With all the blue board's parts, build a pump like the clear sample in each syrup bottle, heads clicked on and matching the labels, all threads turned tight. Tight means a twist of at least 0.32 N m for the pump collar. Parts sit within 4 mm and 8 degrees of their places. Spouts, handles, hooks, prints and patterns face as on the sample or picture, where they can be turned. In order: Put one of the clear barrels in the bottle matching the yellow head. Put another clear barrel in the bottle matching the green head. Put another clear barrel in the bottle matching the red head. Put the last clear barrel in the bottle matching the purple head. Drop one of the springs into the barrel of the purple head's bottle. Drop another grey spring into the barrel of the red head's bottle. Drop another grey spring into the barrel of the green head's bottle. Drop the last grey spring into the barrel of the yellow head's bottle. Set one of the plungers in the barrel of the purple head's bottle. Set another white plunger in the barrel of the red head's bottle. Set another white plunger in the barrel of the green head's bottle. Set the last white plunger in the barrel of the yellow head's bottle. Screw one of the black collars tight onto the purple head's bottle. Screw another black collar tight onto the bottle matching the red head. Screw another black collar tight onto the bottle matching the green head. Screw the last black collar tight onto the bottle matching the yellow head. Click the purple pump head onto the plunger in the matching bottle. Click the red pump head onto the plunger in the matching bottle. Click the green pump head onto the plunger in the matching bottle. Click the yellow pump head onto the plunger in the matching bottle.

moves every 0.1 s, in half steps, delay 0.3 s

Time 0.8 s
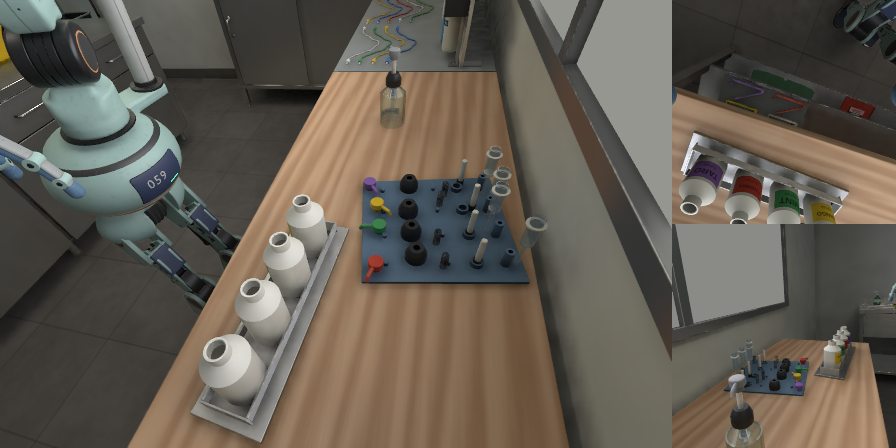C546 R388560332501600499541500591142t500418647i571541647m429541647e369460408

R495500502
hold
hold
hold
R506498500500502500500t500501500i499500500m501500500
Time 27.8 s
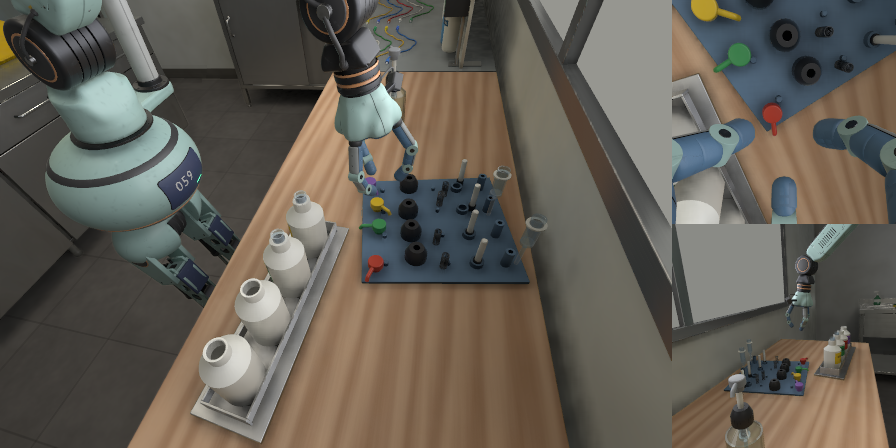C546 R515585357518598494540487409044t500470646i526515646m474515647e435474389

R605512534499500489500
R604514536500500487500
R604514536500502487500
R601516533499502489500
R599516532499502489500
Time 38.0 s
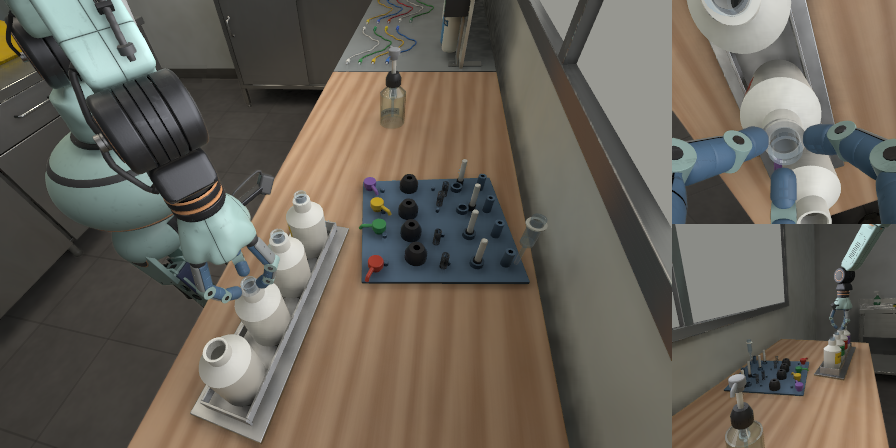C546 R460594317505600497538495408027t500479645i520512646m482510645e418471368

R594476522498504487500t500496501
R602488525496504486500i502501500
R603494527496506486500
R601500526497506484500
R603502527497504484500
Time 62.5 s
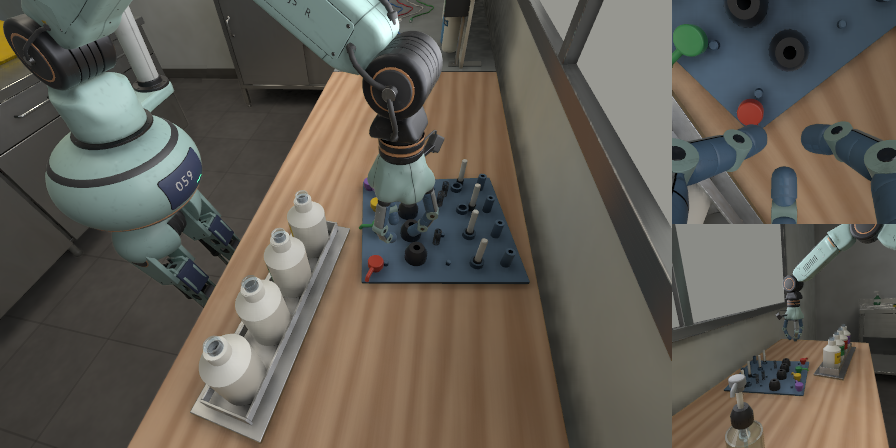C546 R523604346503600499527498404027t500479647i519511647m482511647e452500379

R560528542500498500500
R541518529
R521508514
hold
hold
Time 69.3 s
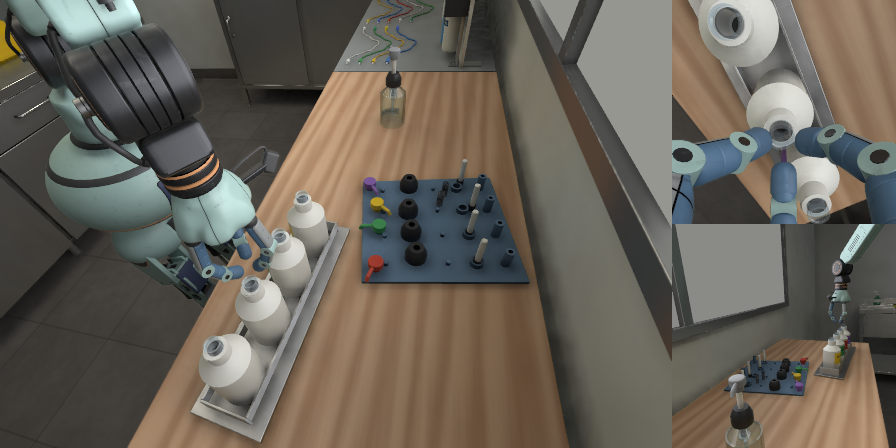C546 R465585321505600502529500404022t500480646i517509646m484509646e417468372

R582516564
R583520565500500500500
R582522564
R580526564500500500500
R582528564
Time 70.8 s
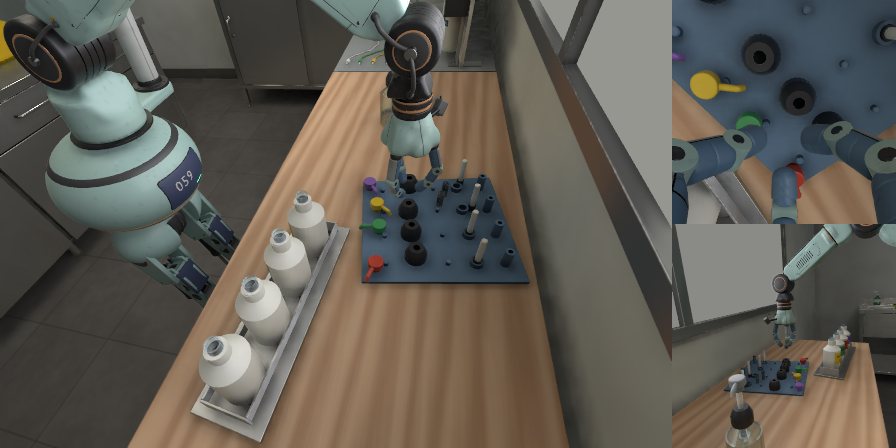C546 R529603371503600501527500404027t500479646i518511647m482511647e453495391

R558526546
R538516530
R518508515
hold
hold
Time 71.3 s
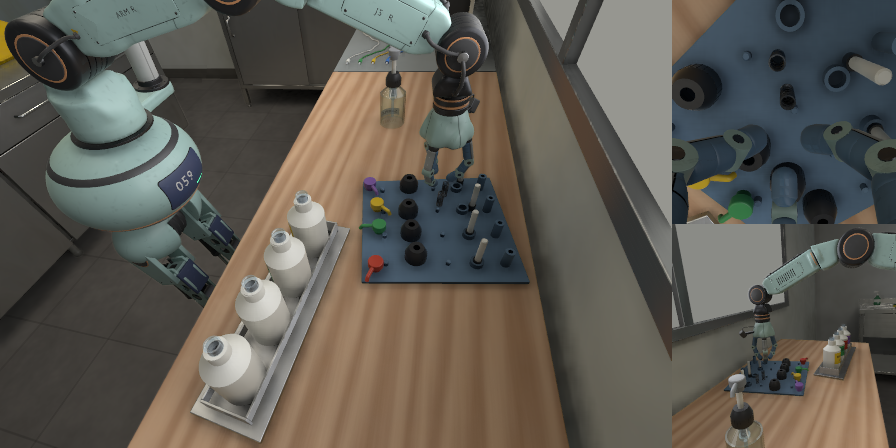C546 R547611386502600500526500403027t500479646i518511647m482511647e464518399

hold
R503514499
R504532499498500499500
R504548499
R504550499t500505500i496498500m505497500
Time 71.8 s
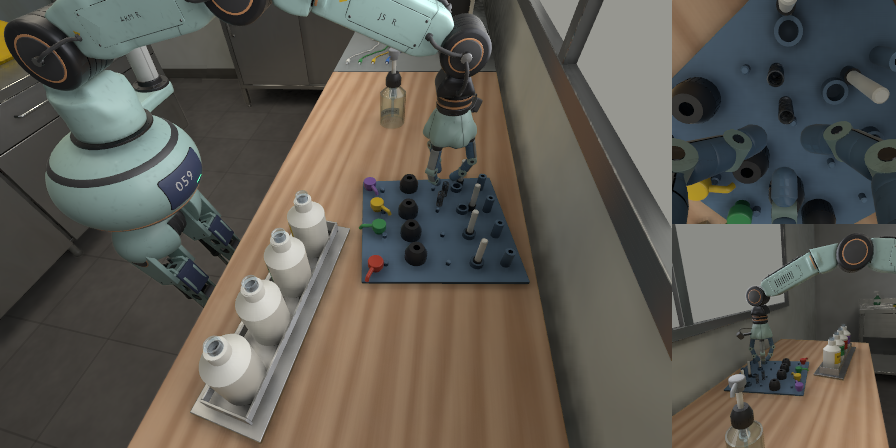C546 R549612387503600501526500404027t500479646i518511647m482511647e465522400

R503544499
R500532500t500505500i496498500m505497500
R500518500t500505500i495497500m505497500
R500506500t500505500m505497500
Rt500505500i495497500m505497500
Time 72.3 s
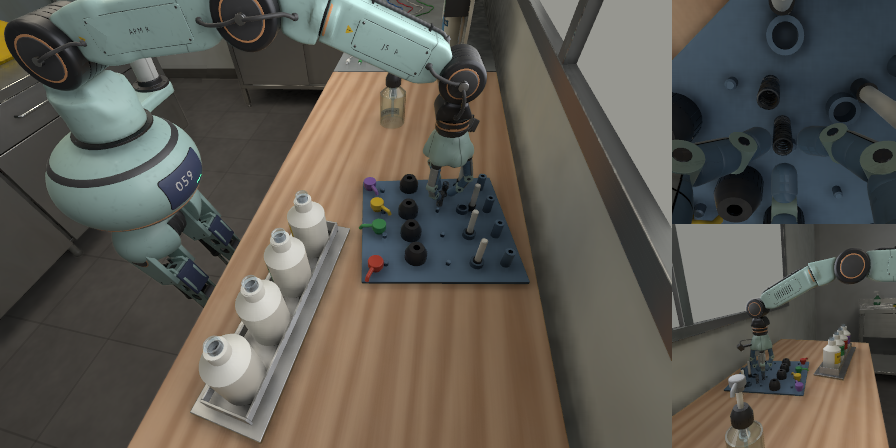C546 R550624387503600500526499404019t500483646i516509647m486509647e467531400

Rt500501500i498499499m502499499
Rt500503498i494497497m506496496
Rt500507496i490494494m510494494
Rt500509495i489493493m512493493
Rm511494494
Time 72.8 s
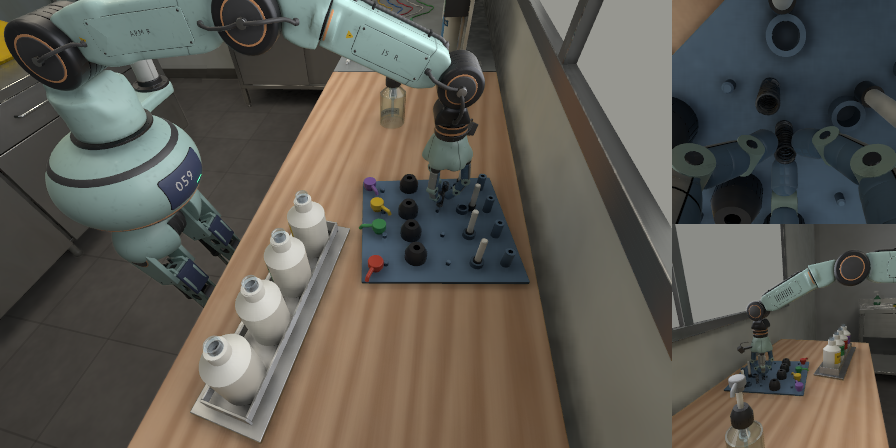C546 R549625387503600500526499404012t500486647i513507647m489507648e467533400

R500496500t500508496i490494494m510495494
R498480499t500507497i492494495m509496495
R491462495t500506497i492494496m508496496
R469450481503500499500i493495496m507496496
R442446467
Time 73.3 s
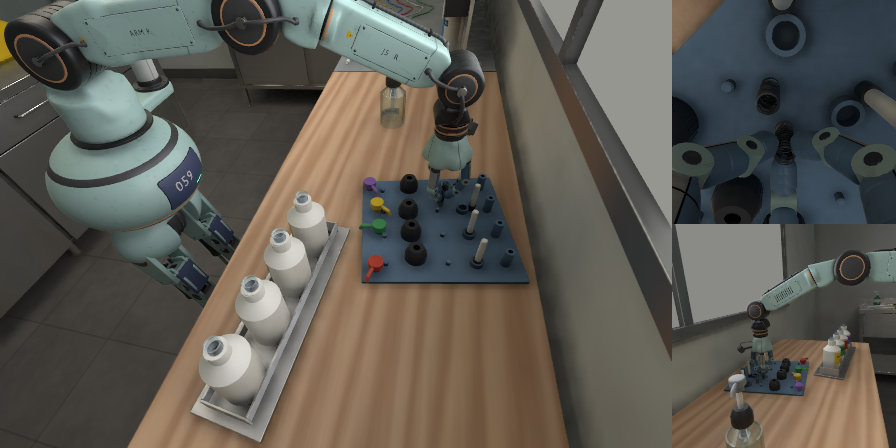C546 R549624387503600500526499404009t500487646i512507646m490505646e467532400

R424446457503500499500t500505497m506497496
R413448451504500499500i493495496
R409454450504500499500t500505498m506497497
R409458450504500499500
R408458447504500499500
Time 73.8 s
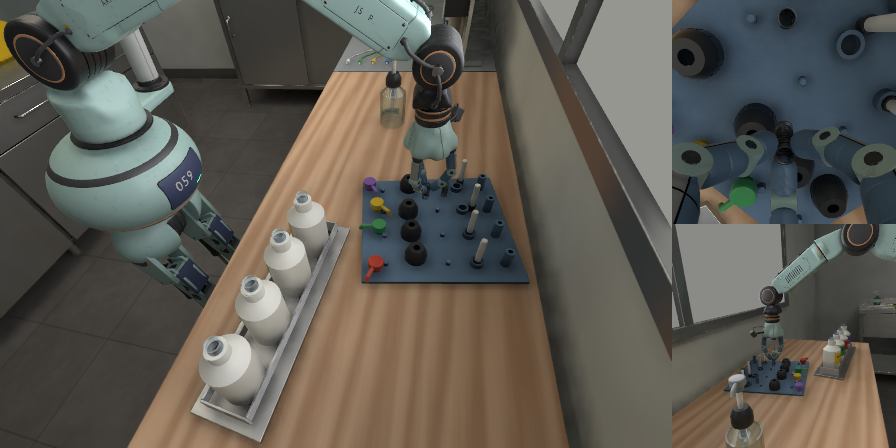C546 R534609378505600502526501403010t500487646i512507646m490506646e458502394

R410460448504500499500i494495497
R410462448
R408462447503500499500
R408462447504500499500
R408462447
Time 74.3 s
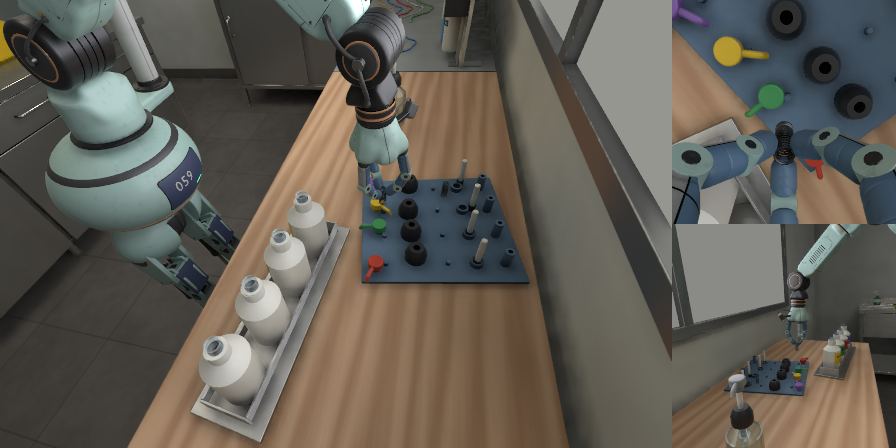C546 R509598363507600505526503404010t500486646i512507646m490506646e442481387

R410464448504500501500
R408464447504500499500
R410466448
R414468449503500499500
R433476460
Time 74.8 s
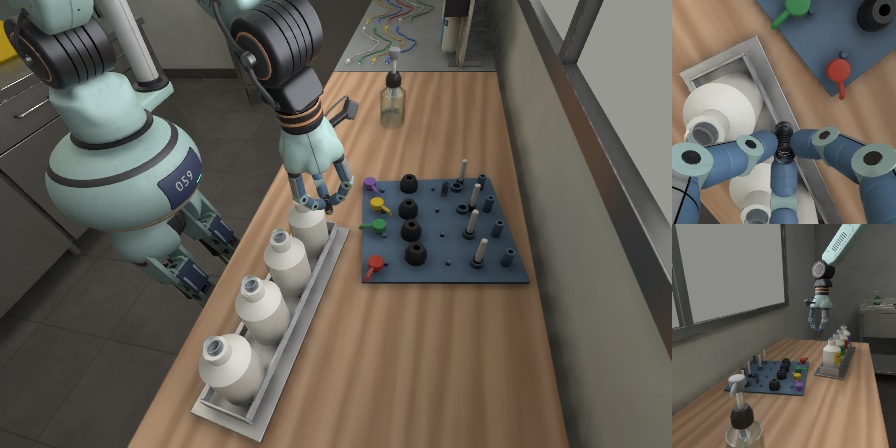C546 R484588349509599509526506404010t500486646i512507646m490506646e425468382

R454482474502500501500
R477492488
hold
hold
hold
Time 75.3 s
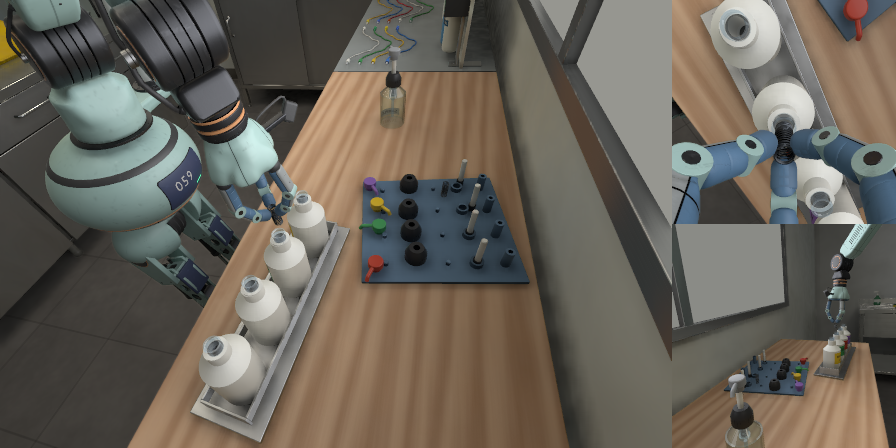C546 R468582340510599511526508404010t500486646i512507646m490506646e415463380

R503512499501500503500
R505524498
R504528499501500503500t500506497i494494496m505498497
R500522500
R500520500
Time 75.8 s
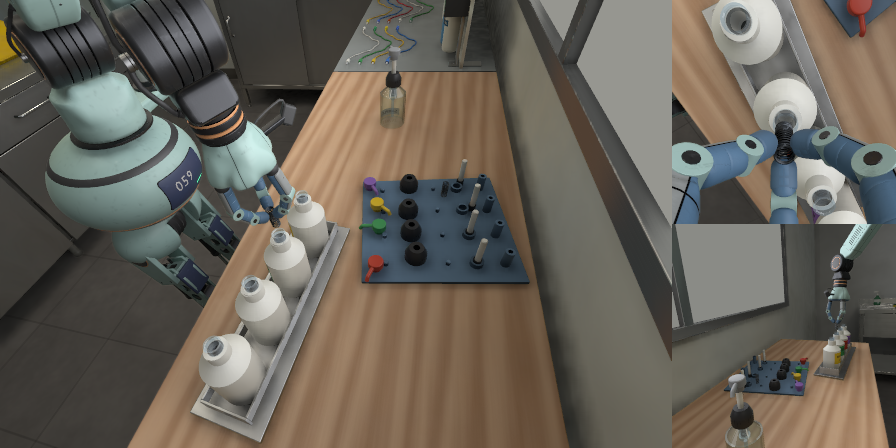C546 R468585340509599511526508404010t500486646i512507646m490506646e417465379

R500522500
R500526500
R502530501i495496498m506497498
R502518501
Rt500504498i496499498m503496499
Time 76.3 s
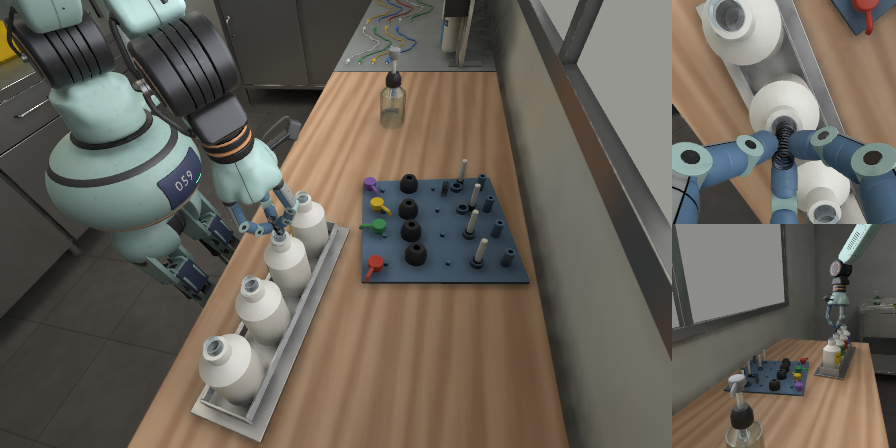C546 R468589340508599511526509404010t500487646i511505645m489507646e419467377

hold
R500500500m503495498
Rt500503499i497498499m503497499
Rt500501500i499499500m501499500
R500498500t500499500i501500500m499501500
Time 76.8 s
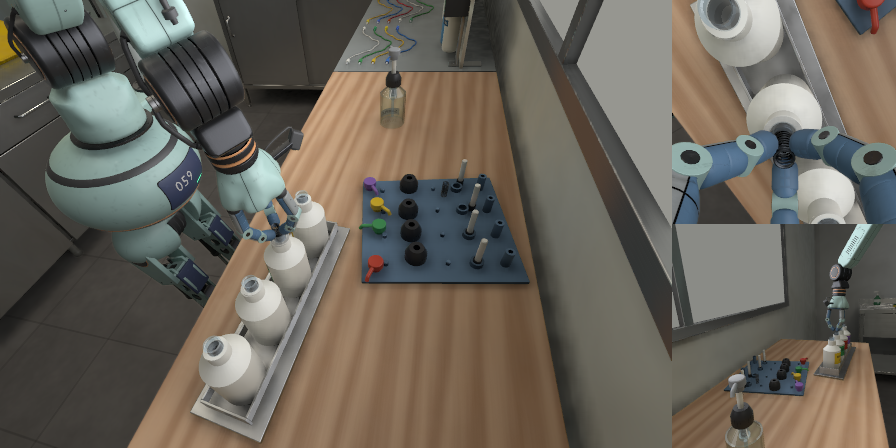C546 R468593340508599511526509404011t500487646i512506646m489507647e420468375

R500496500t500497500i503501500m498502500
R500492500t500496499i504502499m496503499
R502478501i503502500m497502500
R505464504t500496500i504503500m495503500
R522462516498500499500m496502500
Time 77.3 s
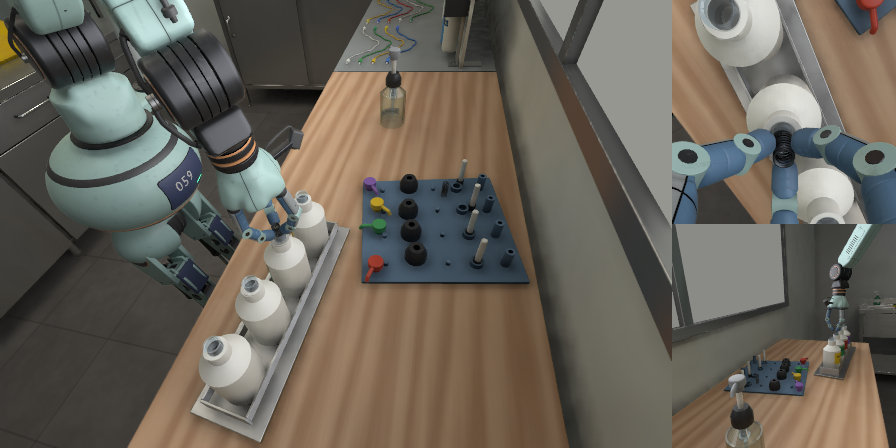C546 R469592340508599511526509404015t500484646i514507646m488508647e420468376

R543470528
R566484542496498499500t500498501
R581500553496498501500m499500500
R590514559496498501500t500499500
R590522559496498499500i500501500
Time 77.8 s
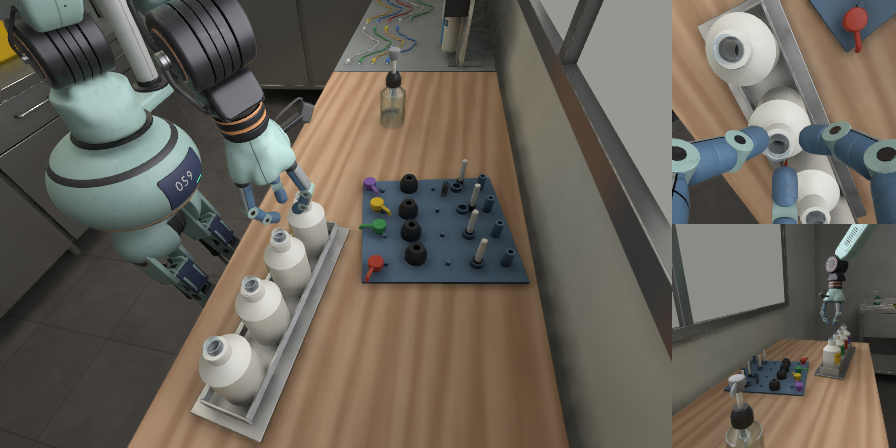C546 R477584346509599509527507404025t500480646i518510646m482511647e420465381

R588524558494500498500
R586528557494500498500
R588532558497498497500
R584532557497498497500
R583534554496498499500
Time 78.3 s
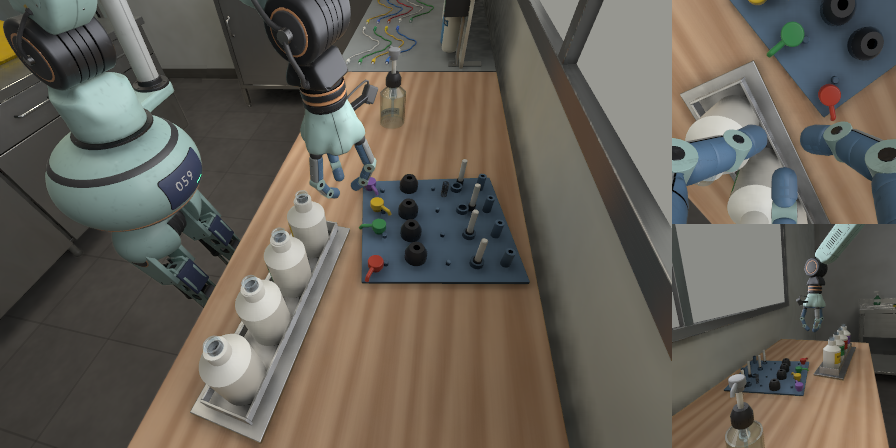C546 R499588360508600505528503404027t500479646i518511646m482511647e431471386

R585536555494500498500
R585536555494500498500
R584536557496498499500
R584538557496498499500
R585540555494498498500
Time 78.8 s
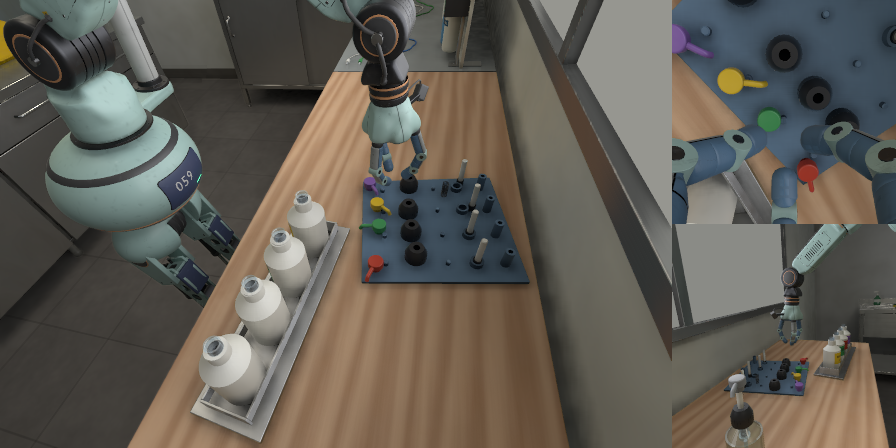C546 R525599377508600501529498404027t500479646i518511646m482511647e450488395

R583540554
R578538550497500497500
R561530538497500497500
R541522527
R521510514
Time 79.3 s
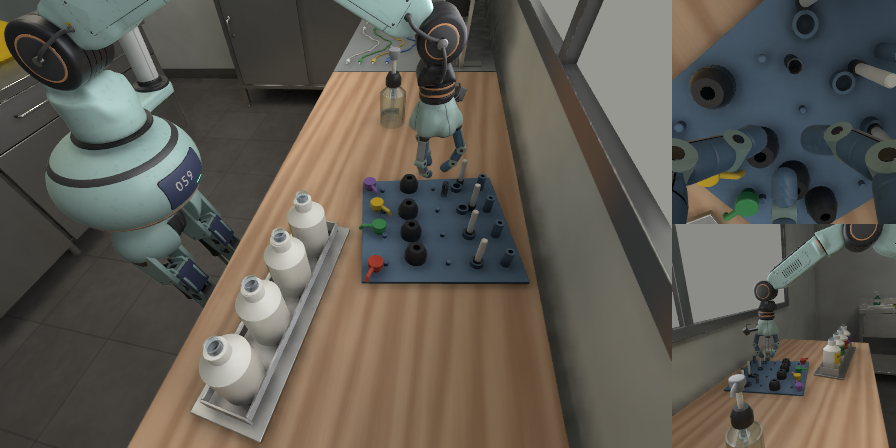C546 R547609391509600497530495405027t500479646i518511646m482511647e463511403

R507502505498500499500
hold
hold
R501516498
R503532499501500498500
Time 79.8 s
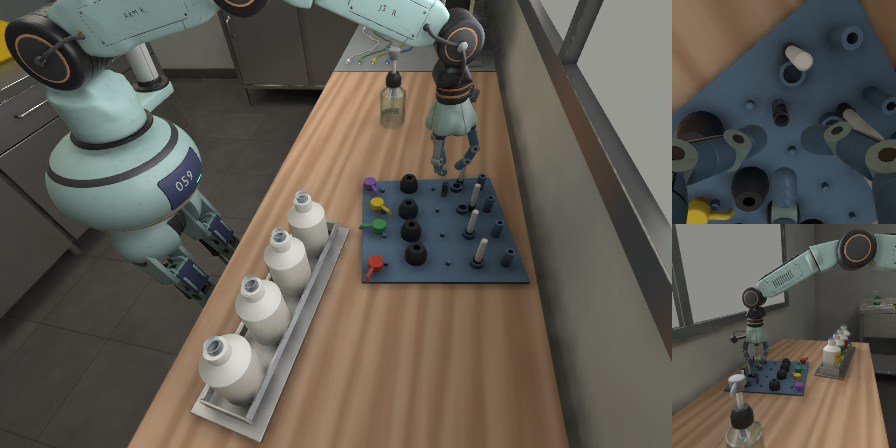C546 R553612395509599495530493405027t500479646i518511646m482511647e466521405

R503546499
R503550499t500504500i496498500m504497500
R501546498
R503532499t500504500i496498500m504497500
R500516500t500504500i496497500m505497500
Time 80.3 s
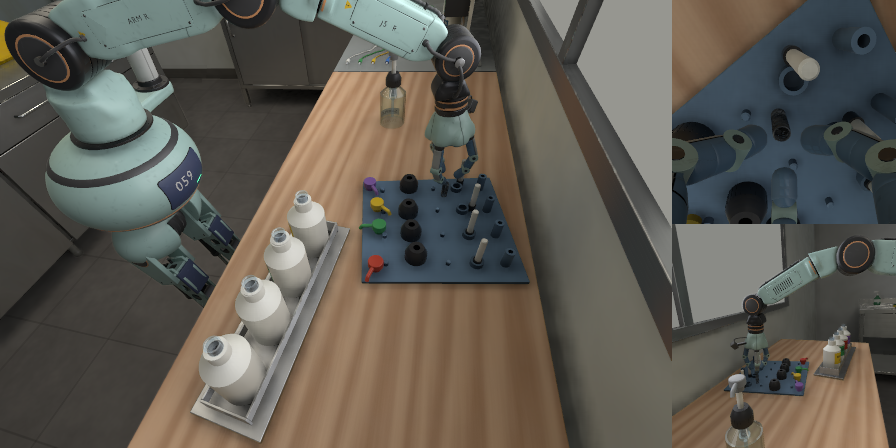C546 R553620395510599496530493405027t500479646i518511646m482511647e467524405

R500506500t500504500i496497500m505498500
Rt500504500i496497500m505498500
R500500500t500505500i496497500m505497500
Rt500501500i498499499m502498499
Rt500504498i493496496m506496496
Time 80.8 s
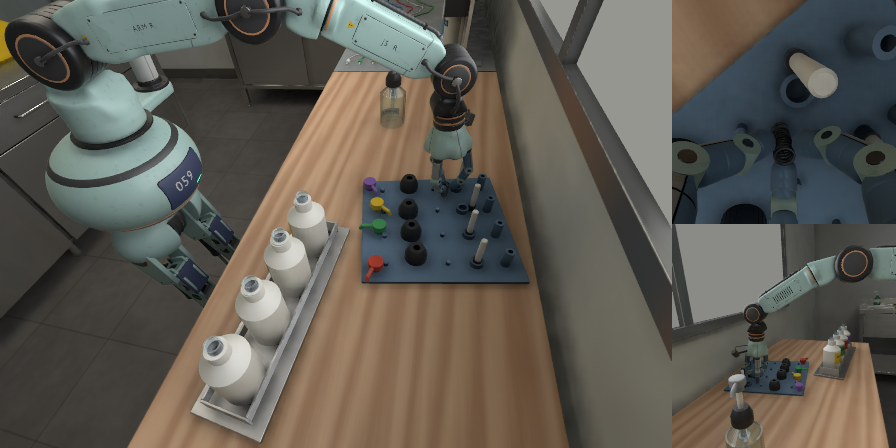C546 R554625395510599496530493405013t500485647i513507647m488507647e467530405

Rt500507495i489494493m510494493
Rt500506496i492495495m508496495
R500498500i494496496m506497496
R498482499t500504498i495496497m505498497
R492464497
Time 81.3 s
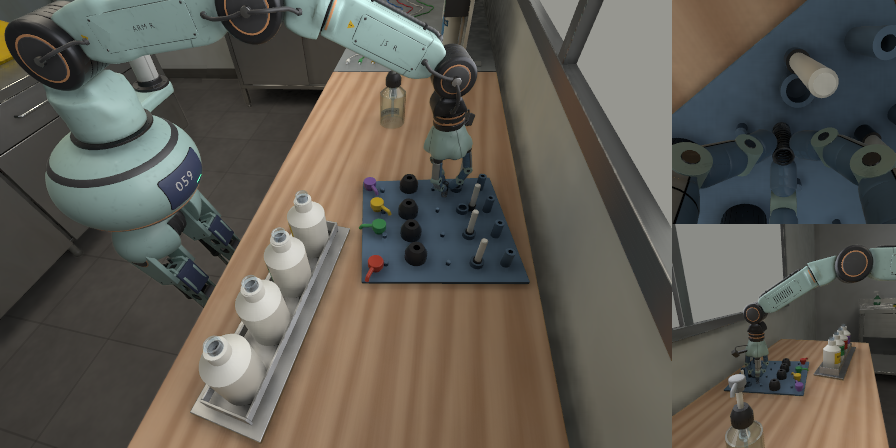C546 R554625395510599496530493405010t500486646i511507646m490505646e467530405

R474454489502500501500i496497498m505498498
R452450479
R429448471
R416450467502498501500
R412454466t500505498i495496497m506497497
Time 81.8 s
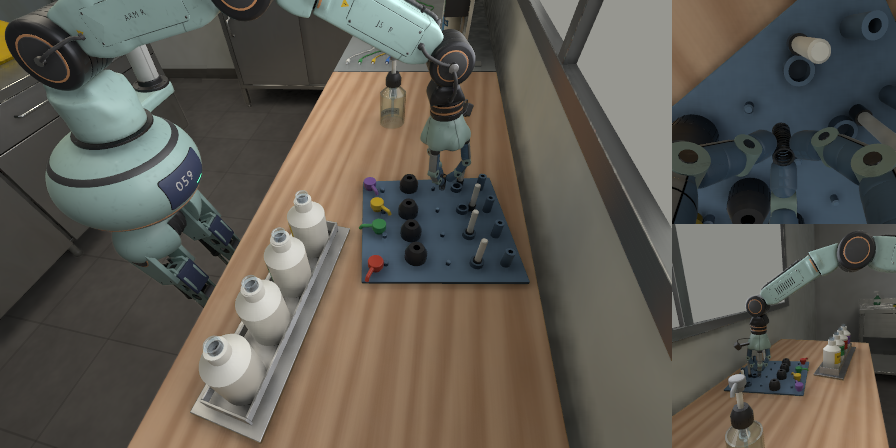C546 R548616392510599496530494405010t500486646i511507646m489506646e464516403

R415458464i494496497m506496497
R415460464
R413462464501502503500
R411462463m506497497
R411464463501500503500
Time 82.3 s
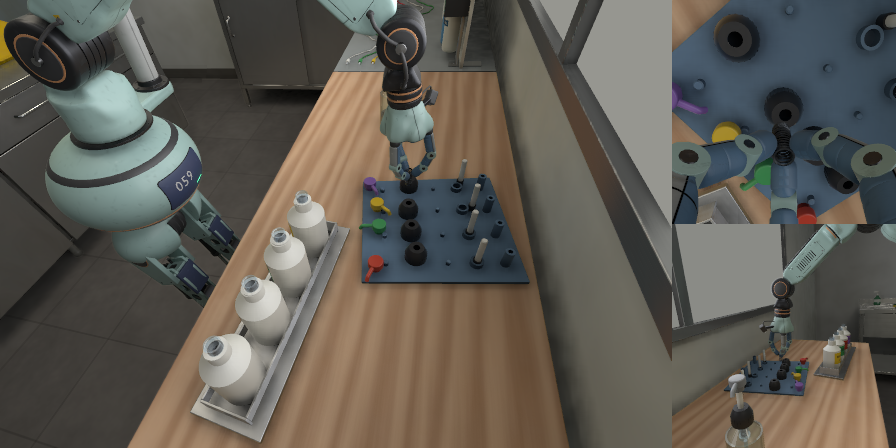C546 R528605384511599497531494405010t500486646i511507646m490506646e454493399

R411464463
R411464463502500501500
R411464463
R411466465501500503500
R415468464501500503500
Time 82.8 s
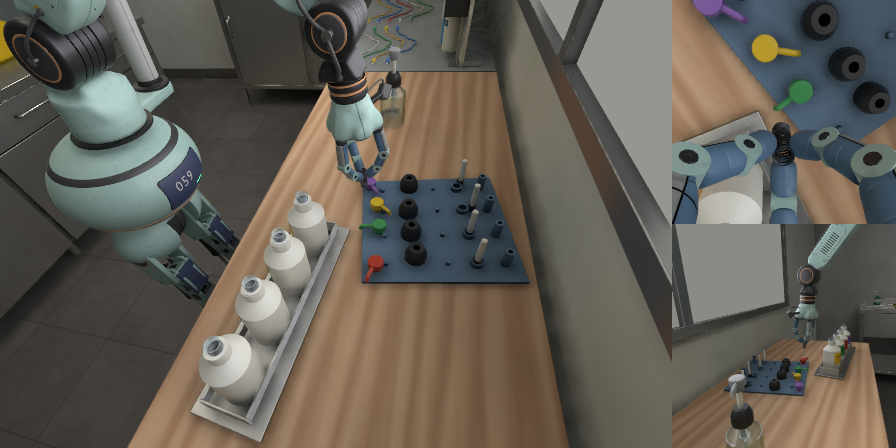C546 R504595374511599498530495405010t500486646i511507646m490506646e438474395

R419470466501500503500
R437478474501500503500
R457484483i496496498m505498498
R480492491t500504498m504498498
Ri497496498
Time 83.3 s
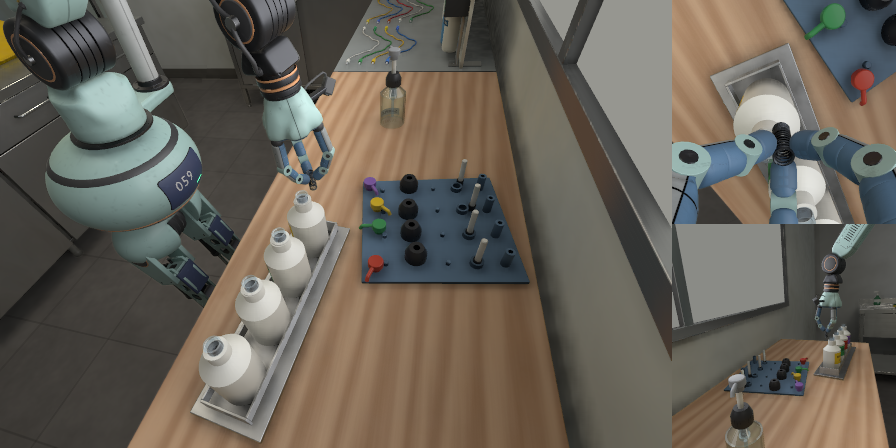C546 R479586364511599500530496405010t500486646i511507646m490506646e419461393

Rt500503499
Ri496497498m503498498
R500502500
R501512498
R503520499
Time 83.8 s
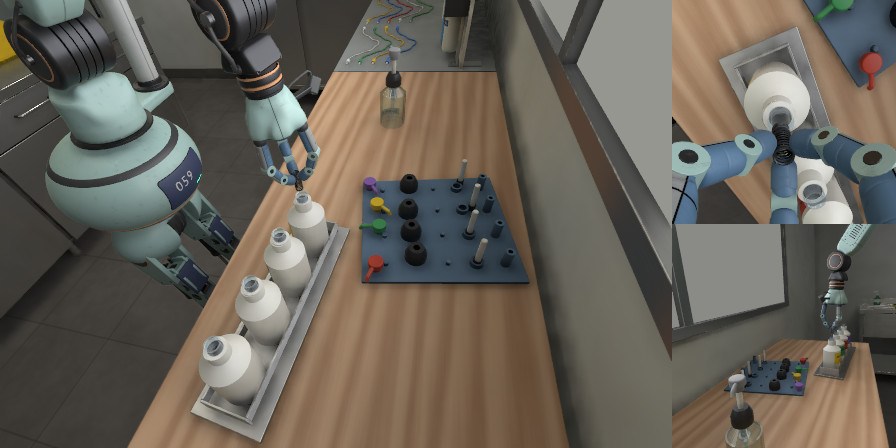C546 R476585363510600500530497405011t500485646i512506646m490506646e417460393

R503524499
R500524500
R500526500
R500526500
R500516500
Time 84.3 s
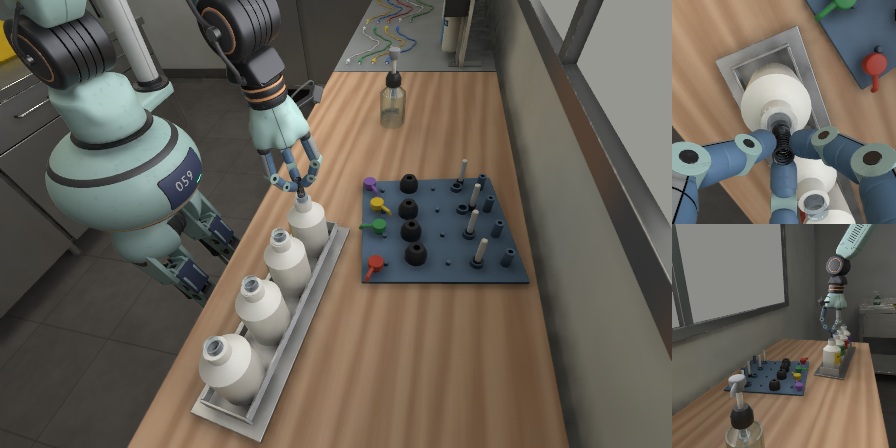C546 R477589363510600500530497405011t500485646i512506646m490506646e420461392

hold
R500500500
hold
Ri497498498m502498499
R500498500t500501500i499499500m501499500
R500496500t500499500i501501500m499501500
Rt500497500i503502500m497502500
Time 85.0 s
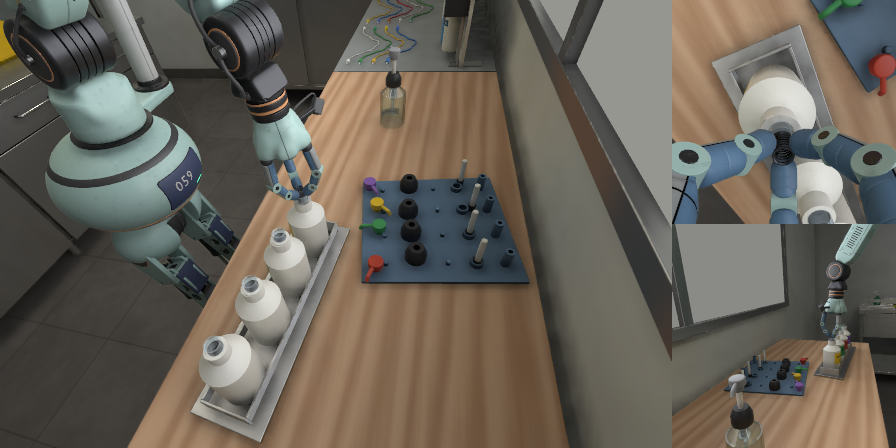C546 R477593363510600499530497405011t500485646i512506646m490506646e422464390

R500494500t500496500i504502500m496502500
R502478501m497502500
R506460500t500497500i504502500m495503500
R525458500498500499500
R551464501496500499500i502502500
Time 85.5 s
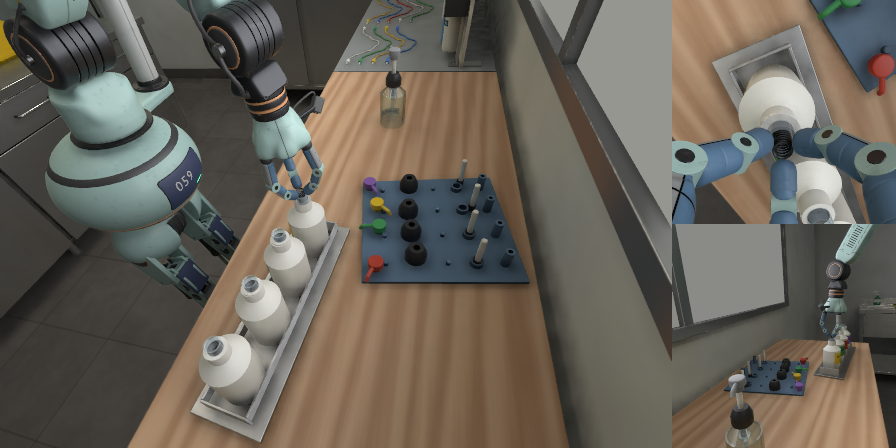C546 R477592363510600499530497405016t500483647i514508646m487507646e422463390

R580482502495498496500t500499500
R601500501495498496500
R611514503496500494500
R611522503496500494500
R607528503494498494500
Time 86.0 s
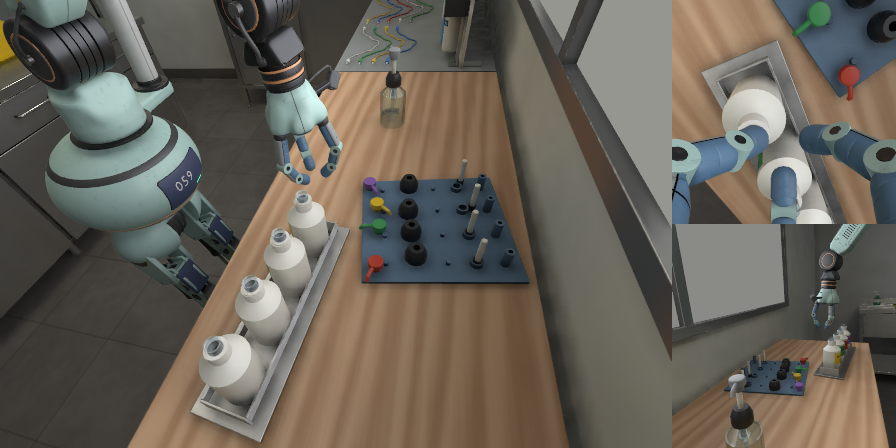C546 R487583363511599497531494405025t500480647i518510647m482510646e422463393

R605532502494498494500
R607536503494500494500
R605538502494500494500
R603538502494498494500
R603540502496498494500
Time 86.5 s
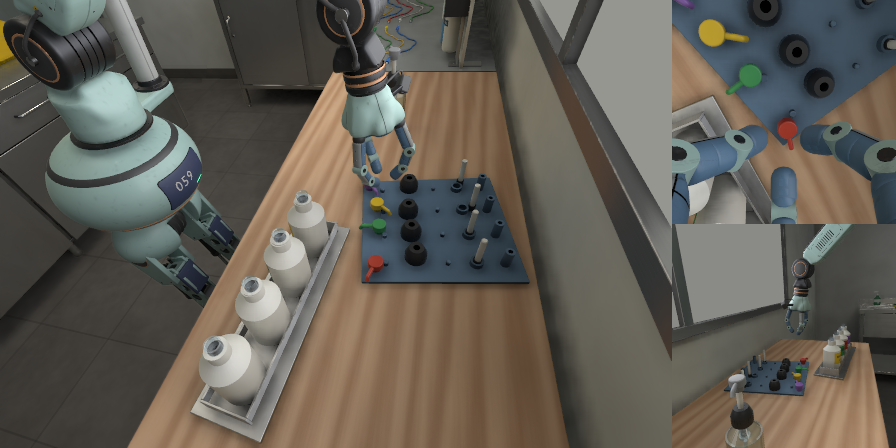C546 R517589363515599493531488406026t500479647i518510647m482510646e440477392

R603542502496500494500
R597542502494500494500
R578534501496498494500
R555522500498498495500
R528512499498500495500
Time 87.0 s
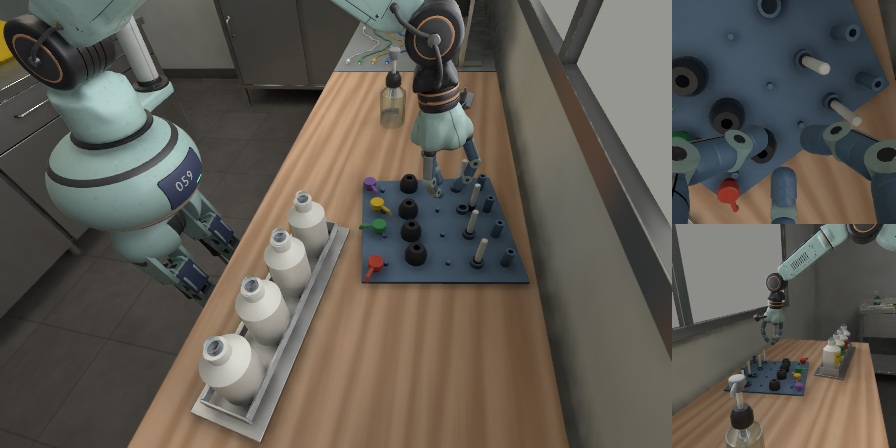C546 R545600364518598488531483407026t500479647i518510647m482510646e457502392

hold
hold
R503514497
R506532494
R509544493
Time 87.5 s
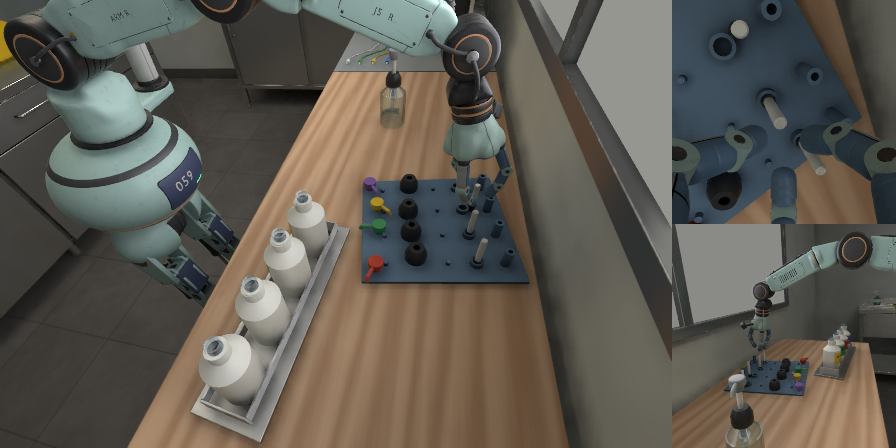C546 R557605364521597486531480407026t500479647i518510647m482510646e463519393

R506548494t500505500i496498500m504498500
R503544497
R503532499t500505500i496497500m504498500
R502516501t500505500i496497500m504498500
Rt500505500i496497500m504498500
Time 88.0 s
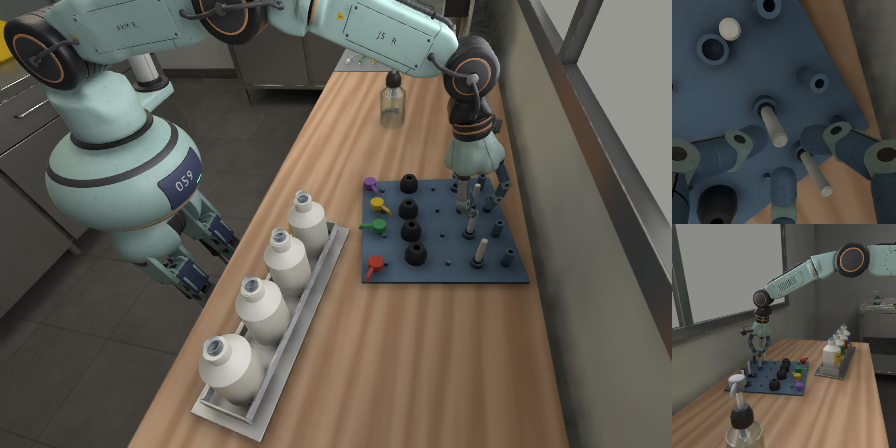C546 R559615363521597486531480407022t500481647i517510647m483509646e465529392

R500500500t500505500i495498500m504498500
Rt500505500i495498500m504498500
Rt500501499i498499499m501499499
Rt500504497i494496496m506496496
Rt500507496i490494494m510494494
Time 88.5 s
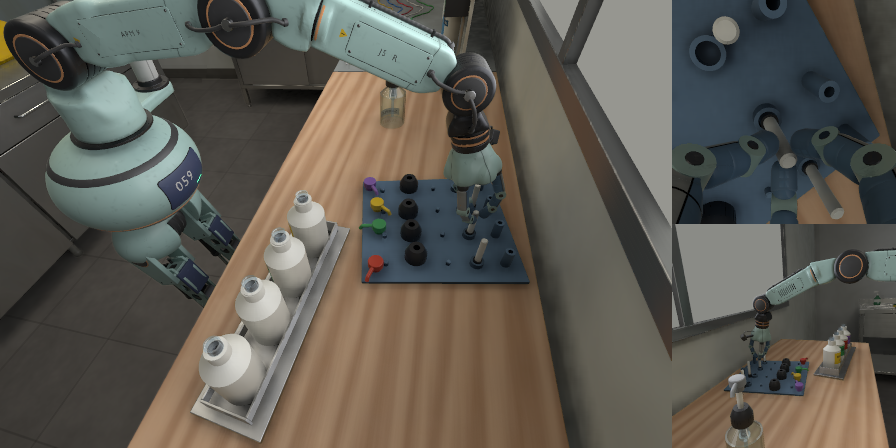C546 R559618363522597486531479407010t500488647i512507647m488507647e465531392

Rt500509495i489494493m511494493
R500496500t500508496i490495494m510495494
R500480500t500507497i492495495m509495495
R496460499t500506497m508496496
R484444490i493496496m507496496
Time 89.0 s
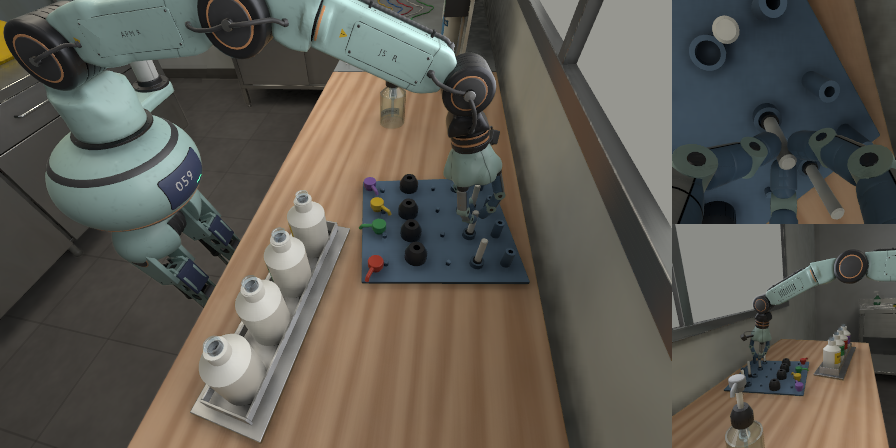C546 R559618363522597486531479407007t500489646i510506646m489506646e465530392

R470438481t500505498m507496497
R446440467
R427444454i494497497
R415452447
R411460446499500502500
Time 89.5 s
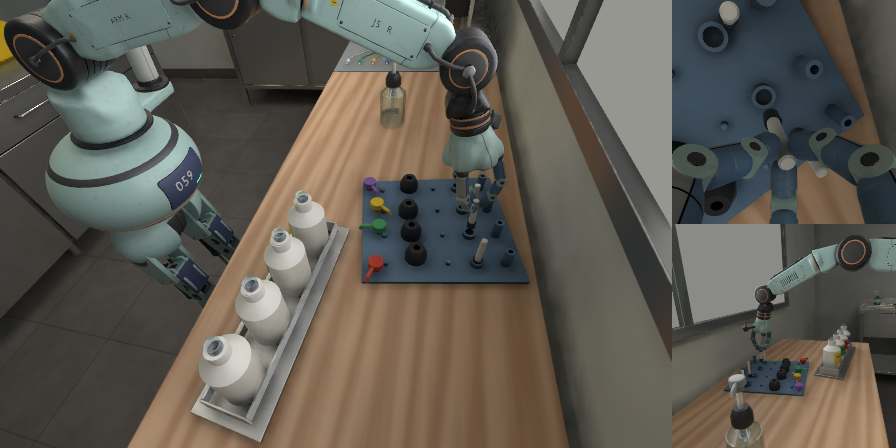C546 R556607361522597486531479407007t500489646i510506646m489506646e463518391

R410466443
R411470444
R410472443
R408474443
R406476440
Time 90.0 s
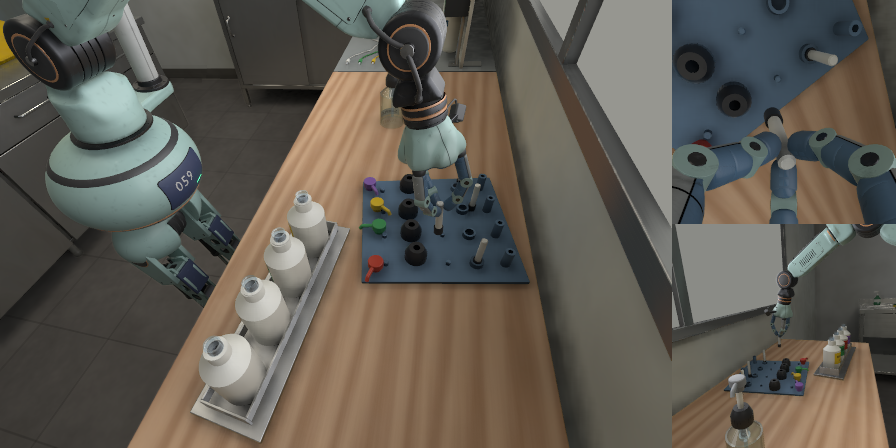C546 R533594346522596485531479407008t500489646i510506646m489506646e449492385

R408478441499500502500
R410478441
R408478443
R406480442
R406482440
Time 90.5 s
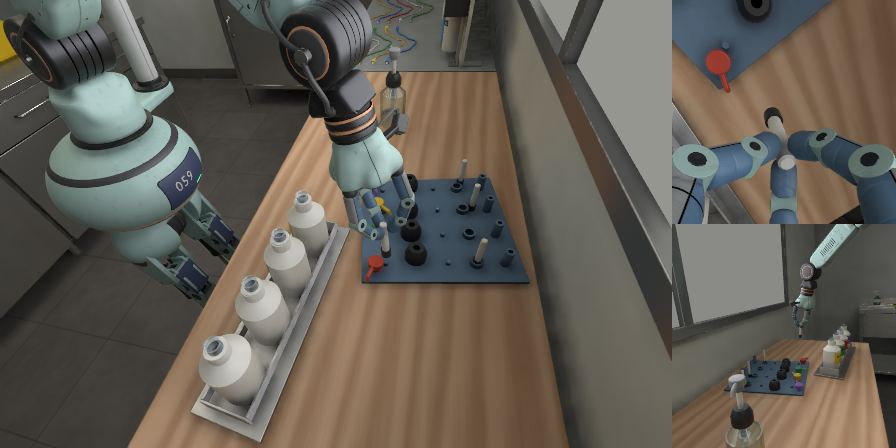C546 R508587331522596485531478408008t500489646i510506646m489506646e434477379

R406482440
R408482441
R408482443
R408484443
R406484440
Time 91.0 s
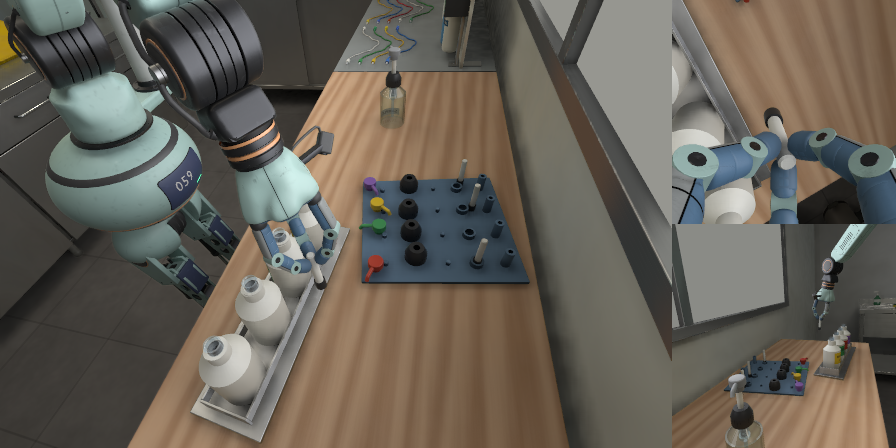C546 R480581313522596485531478408008t500489646i510506646m489506646e417468373

R411486444
R431490455
R453494471
R477496486
R495498496497500501500
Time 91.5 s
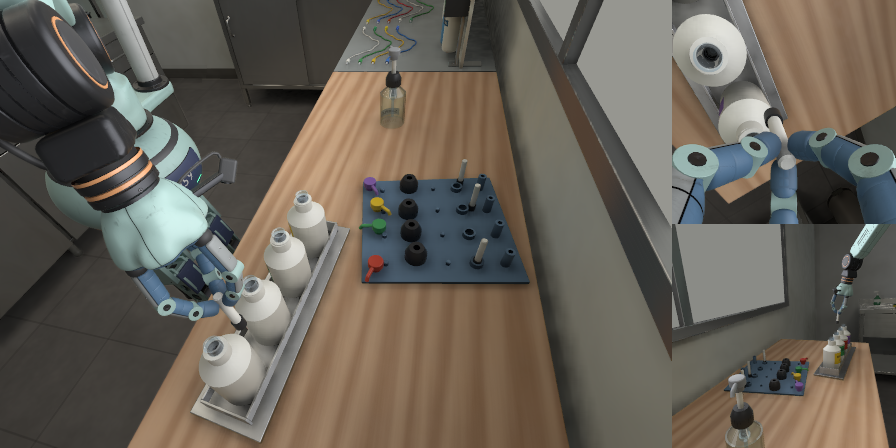C546 R457577299522596485531478408008t500489646i510506646m489506646e408465369

hold
Ri495497497
R500502500501500503500
R501508498506500508500
R501514496509500511500
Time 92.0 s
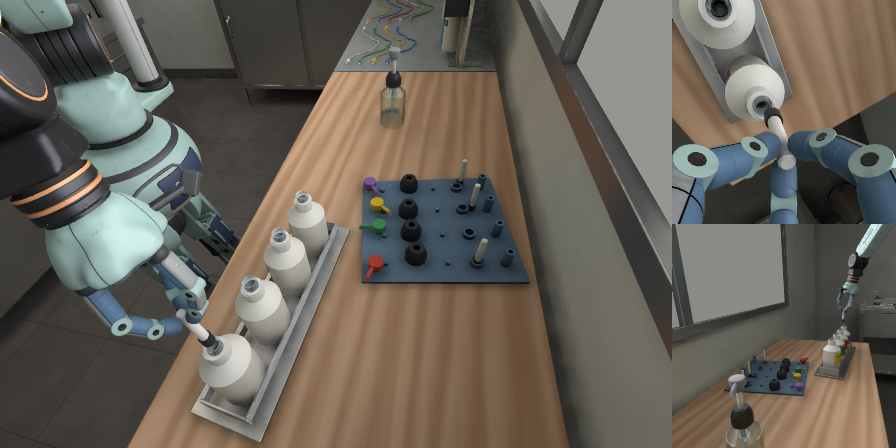C546 R451576295521596484531477408008t500489646i510506646m489506646e405465368

R503516497
R503516499503500503500
R500514500
R499514502
R499518502
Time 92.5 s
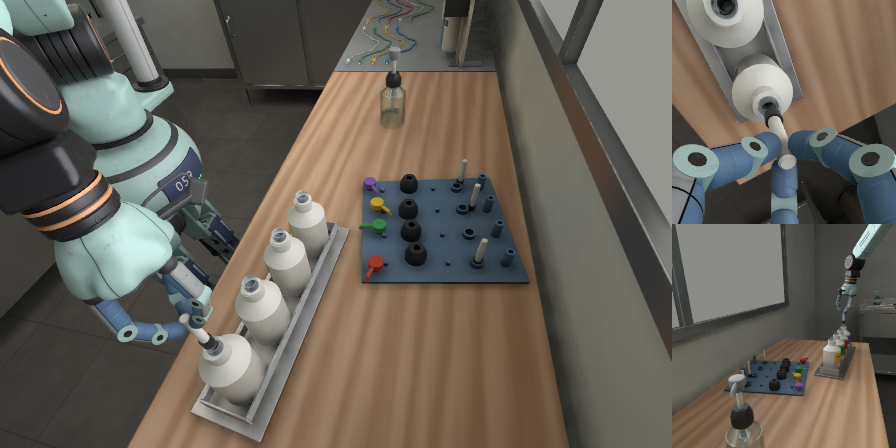C546 R451579294516598488532483407008t500489646i511506646m489506646e408468365

R500522500
R500520500
R500518500
hold
hold
